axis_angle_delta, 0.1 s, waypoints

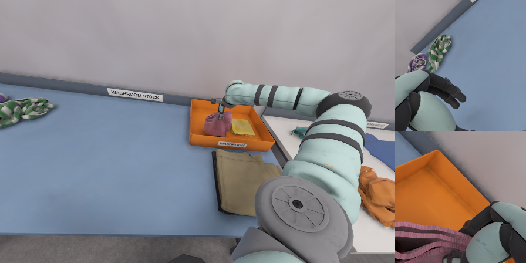R 480 -573 930, 0 1 -100, 69 -73 -1, 4, tips 11 23 105, 18 40 105, 4 40 106. L 575 266 963, 1 0 -100, -96 26 -1, 44, tips 13 -11 105, 18 -68 106, 3 -68 105. Base. Head -43 32. Camera 173 -62 1298, 49 -58 -65, -66 -73 15

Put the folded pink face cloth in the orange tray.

right position: 0.5 -0.4 -0.6; rotation: -0.17 -0.17 0.97 3.5; gripper: 0.0; thumb: 0.7 4.4 -2.3; index: -0.4 -2.4 -1.6; middle: 0.1 -1.5 -0.9
left position: 0.0 0.0 0.0; rotation: -0.54 -0.07 -0.84 0.3; gripper: 4.5; thumb: 0.0 0.0 0.0; index: 0.0 0.0 0.0; middle: 0.0 0.0 0.0
base: 0.0 -0.1 0.0
head: 0.1 0.0
